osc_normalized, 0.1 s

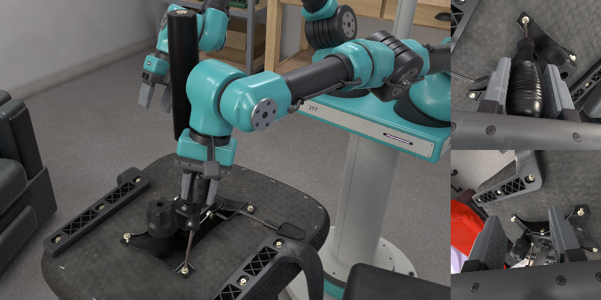R 713 -260 973, 48 -1 -88, -86 21 -47, 49. L 876 52 964, 23 -4 -97, 56 -81 17, 34. Camera 1319 519 1450, -63 -57 -53, -67 74 0

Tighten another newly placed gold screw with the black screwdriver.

[0.000, 0.000, 0.000, 0.000, 0.000, 0.000, -0.03, 0.005, 0.002, -0.002, -0.076, 0.020, 0.301, 0.99]
